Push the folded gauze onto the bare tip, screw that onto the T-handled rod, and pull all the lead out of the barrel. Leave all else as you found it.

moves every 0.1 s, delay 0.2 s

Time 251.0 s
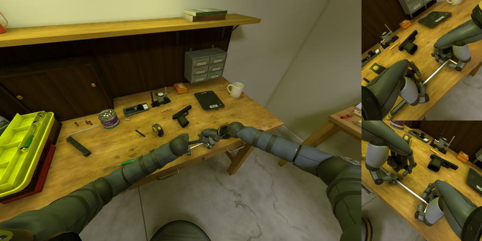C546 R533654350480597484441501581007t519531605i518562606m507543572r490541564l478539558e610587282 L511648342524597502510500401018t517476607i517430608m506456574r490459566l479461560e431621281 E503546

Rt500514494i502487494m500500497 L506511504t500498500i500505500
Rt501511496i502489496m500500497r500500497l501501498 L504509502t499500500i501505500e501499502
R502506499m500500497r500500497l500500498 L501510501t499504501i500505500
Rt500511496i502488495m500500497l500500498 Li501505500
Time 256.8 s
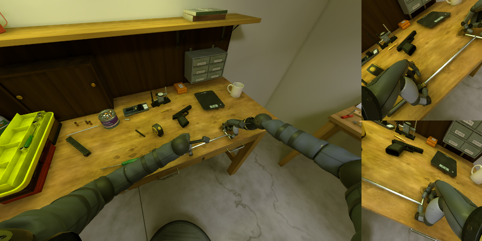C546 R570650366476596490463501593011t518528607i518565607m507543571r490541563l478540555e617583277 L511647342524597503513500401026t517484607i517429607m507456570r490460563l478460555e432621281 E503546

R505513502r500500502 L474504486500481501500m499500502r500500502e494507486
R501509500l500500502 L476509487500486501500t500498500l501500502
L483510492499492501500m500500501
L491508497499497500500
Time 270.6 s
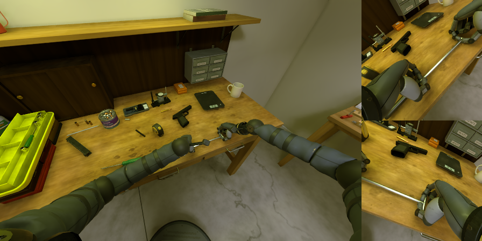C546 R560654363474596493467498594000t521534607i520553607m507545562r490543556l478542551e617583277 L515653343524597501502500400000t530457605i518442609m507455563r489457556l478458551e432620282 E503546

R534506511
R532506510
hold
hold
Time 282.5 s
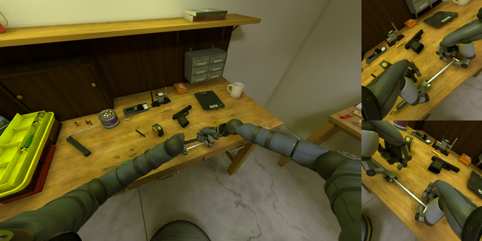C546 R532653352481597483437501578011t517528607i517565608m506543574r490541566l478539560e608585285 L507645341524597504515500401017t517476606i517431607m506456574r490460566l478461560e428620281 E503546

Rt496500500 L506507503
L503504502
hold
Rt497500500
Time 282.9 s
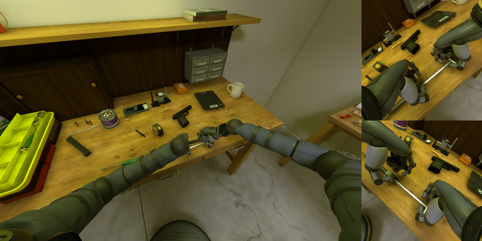C546 R532653352481597483437502578011t516528607i517565608m506543574r490541566l478539560e608585285 L510648342524597504515500401017t517476606i517431607m506456574r490460566l478461560e431621282 E503546

hold
hold
L501501501
Rt497501500
Rt498501500
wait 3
Rt500505500i501494500 L502504502t500495500i500505500
L503507502500499500500
Ri501494500 L503510501i501505500
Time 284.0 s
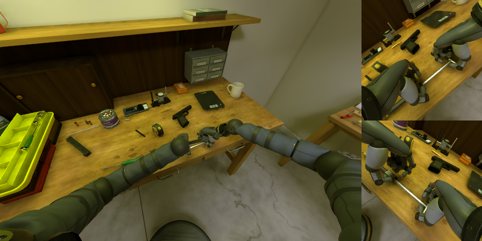C546 R532653352481597483437502578009t518529607i518564608m506543574r490541566l478539560e609585285 L511648342524597504515500401016t517475607i517432608m506456574r490460566l478461560e431621281 E503546

Ri501494500 L503511501500499500500i501505500
Rt499502500i500495500 L502509501t500499500i500505500
Rt499502500i499500500 L500508501t500498500i500505500
R503505499 Lt499497500i500505500
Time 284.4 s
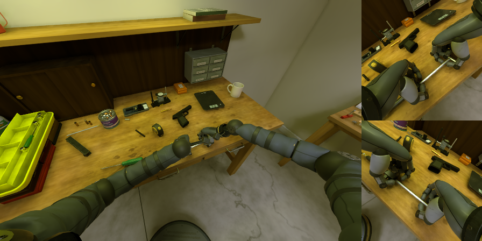C546 R532654352480597484437501578002t518533606i519557608m506543574r490541566l478539560e608585285 L512651342524597504516500401009t518471606i518438608m506456574r490460566l478461560e432621280 E503546

Rt500504498i501494497m500500499r500500499l501500499 Lt499496500i500505500
R505504501500500501500t501509495i503487494m500500497r500500497l501500497 Lt499496500i501505500
R507504503t501514492i503483490 Lt499495500i500500499
R510504504i503486491m500500497r500500497l501501497 L500502500i500499499
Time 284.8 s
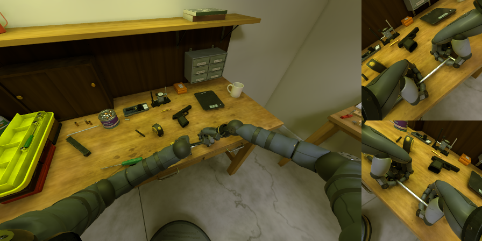C546 R533654352480597484437500578000t519536605i519556607m507543573r490540565l479539558e609585284 L512653342524597504516500401003t518468607i518443609m506457574r490460566l478461560e433622280 E503546

R514503505500500500500t500514492i503485491m500500497r500500497 L500503500t499495499
R518504506500501500500m500500497l501501498 L499504500
R522504508500502500500m500500497r500500497l500500498 L498506501t498496499
R527504510500504500500 L497506501t497496499i500501500
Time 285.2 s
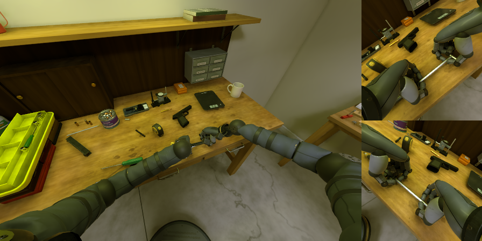C546 R535654353478596484437499578000t521537605i519555607m507543569r490540561l479540555e609586284 L512653343524597505516501401001t520464607i518441608m506456574r490460566l478461560e433622280 E503546

R532504511500506499500t497513493m500500497r500501497l500500498 L495506501499499501500
R535505513500507499500
R538505514500507499500t495513492m500500497r500501498l500501498e508495495 Lt493496499
R540506514500507499500 Lt493495499
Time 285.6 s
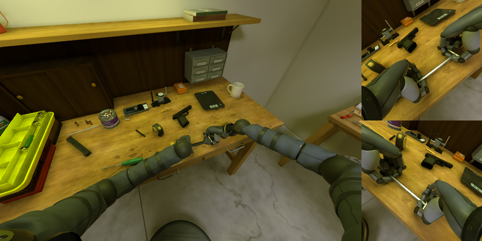C546 R542654356477596486442498581000t528538606i519554607m507543565r490541558l479540553e612585282 L513653343524597505516500401000t525462608i518439609m506456573r490460566l478461560e434622281 E503546

R542506515500508499500 Lt493497497i501505497
R542506515500508500500m500501499r500501499l500501499 Lt494492492i502512493m500500498r500500498l501499498
R543506515500509500500 Lt495486488i503518489m500500497r500500497
R543506515500509499500 Lt495485488i503519488m500500497l501500497
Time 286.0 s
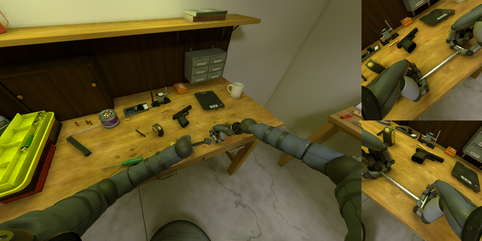C546 R552654360476596487448498586000t528538606i520554607m507544563r490542557l478541551e614584281 L514653343524597505516501401000t526459607i518438609m506456573r490460566l479461559e435622281 E503546

R542507514500508499500 L491506499t494487490m500500497r500500497l500500497
R539507513500507499500 Lt493489491m500500497r500500497
R534507511500507499500 Lm500500497r500500497l500500498
R531507509 Lm500500497r500500497l501499498
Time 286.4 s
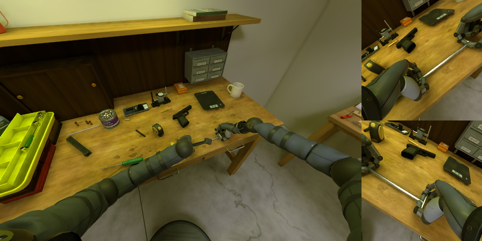C546 R559654363475596489454498589000t526537606i520554607m507544563r490542556l478542551e615584279 L515653343524597504516500401000t528455605i520439609m506456568r490460562l479461555e435622281 E503546

hold
Lm500500497r500499497l500499498
hold
R527507507
R528507508 Lm500499499r499499499l500499499
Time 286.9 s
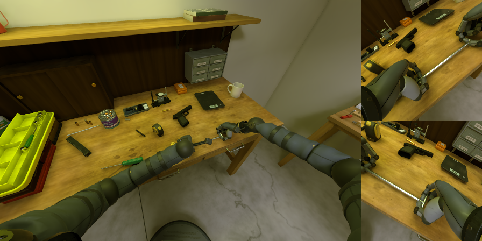C546 R560654363475596490455498589000t526537606i520554608m507544563r490542556l478542551e615584279 L515653343524597504516500401000t528455605i520439609m506456564r491459558l479459553e436622281 E503546

R529507508
R531507509
R534507510 Lr500499499l500500499
R532507510
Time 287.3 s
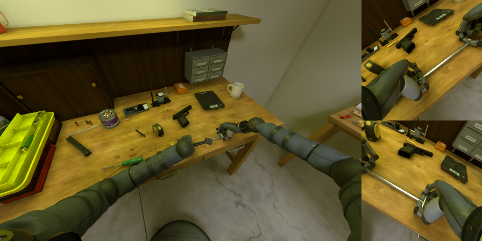C546 R561654364475596490455498589000t526537606i520554608m507544563r490542556l478542551e615584279 L515653343524597504516500401000t528455605i520439609m506455563r490458557l478458552e436622281 E503546

R534507510
R531507509
R530507509
R523507506
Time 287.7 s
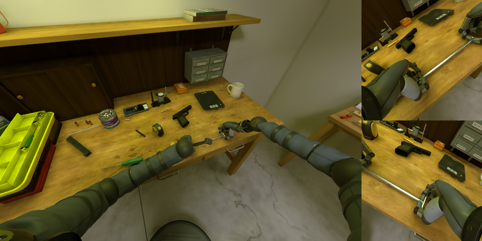C546 R564654365475596490455498589000t526537606i520554607m507544563r490542556l478542551e615584279 L515653343524597504516500401000t528455605i520439608m506455563r490458556l478458551e435622281 E503546

Lt496487491i502516491r500499500
hold
L495504500
hold
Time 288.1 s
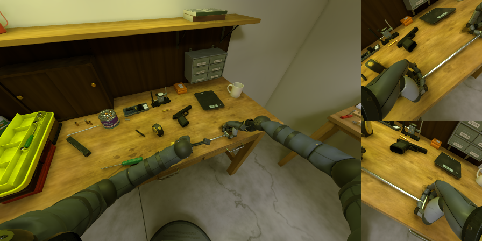C546 R568654366476597490457498590000t524537606i520554607m507544563r490542556l478542551e615584279 L513653343524597504516500401000t523457605i519440607m506455563r490457556l478458551e434622280 E503546

R507507501
R504507499
R501507498
R498507497
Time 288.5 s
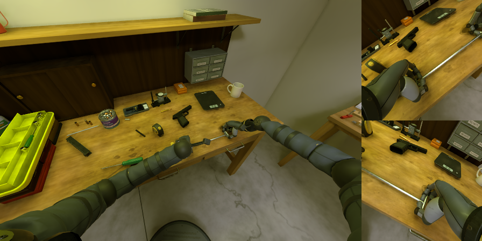C546 R568654366476597490457498590000t524537606i519554607m507544563r490542556l478542551e615584279 L513653343524597504516500401000t524457605i518440608m506455563r490457556l478458551e434622280 E503546

R498507497
R499507497
R500507498 Lt499487491i503516491
hold
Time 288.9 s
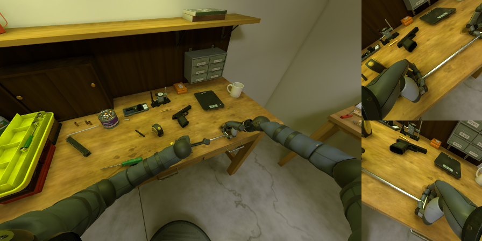C546 R567654366476597491458498591000t523537606i519554607m507544563r490542556l478542551e615584278 L512653343524597504516500401000t522457605i518440608m506455563r490457556l478458551e433622280 E503546

Rt498511494i502489493r500501500 Lt500490494i502512494
R500507498t499504498i500496498r500501500 Lt499496498i500505498
R499507498t500499500i500501500r500499500 L498503501t499501500i499500500
R498507498t500498500i500502500r500499500 L499503501t499502500i499498500
